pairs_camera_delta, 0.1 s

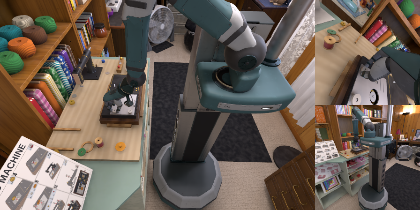R -205 23 826, -4 66 75, -98 -15 8, 6, tips 16 33 124, 16 63 126, 6 45 69. Base. Camera 1606, 2 -66 -75

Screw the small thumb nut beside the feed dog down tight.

position x=+1 y=+0 z=+0 rotation rx=+0.1 ry=+0.1 rz=+0.1 grip=+5 thumb thumb_x=+1 thumb_y=-6 thumb_z=+0 index index_x=-1 index_y=+4 index_z=+0 middle middle_x=+0 middle_y=+0 middle_z=-1 | base forward=+0 left=+0 turn_left=+0.0
